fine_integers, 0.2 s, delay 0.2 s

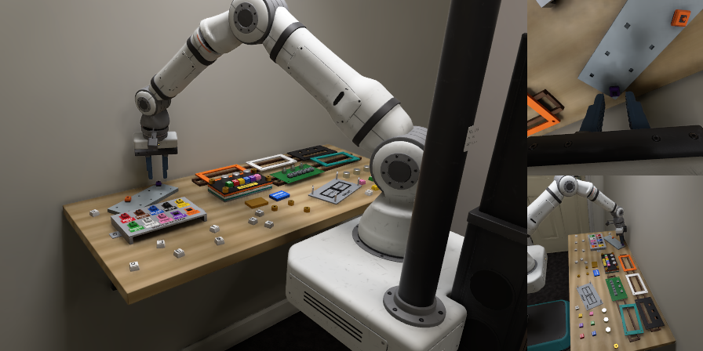R 706 187 49, 18 -8 -98, 41 91 0, 28. Camera -328 664 498, 71 -59 -37, -63 -78 3
70587,18667,4922,6216,28769,-608,2812

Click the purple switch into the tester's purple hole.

70658,18665,3615,6193,28777,-577,2812
